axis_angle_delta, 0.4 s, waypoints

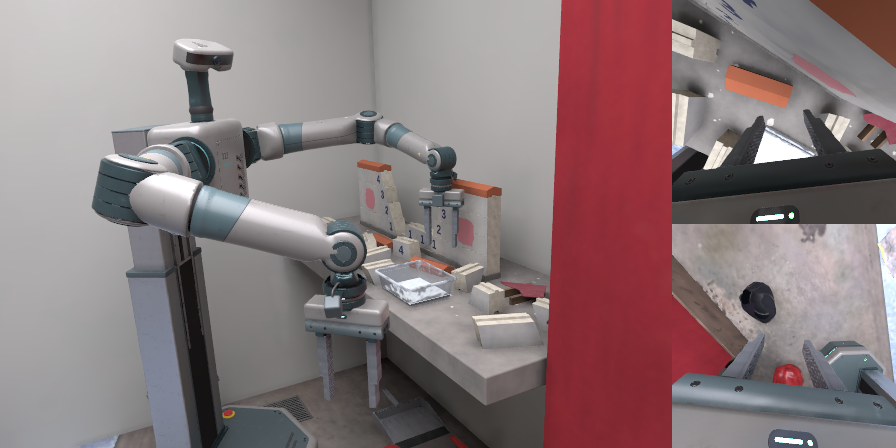R 541 -609 99, 0 -1 -100, -98 18 0, 67. L 697 213 115, -1 0 -100, 96 -27 -1, 68. Base. Camera 687 -1363 592, -19 95 -25, 98 18 -6

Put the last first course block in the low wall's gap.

right position: 0.0 0.0 0.0; rotation: 0.64 0.76 0.11 0.1
left position: 7.3 -9.8 -1.7; rotation: -0.02 -0.03 -1.00 24.1
base: 0.0 0.0 0.0
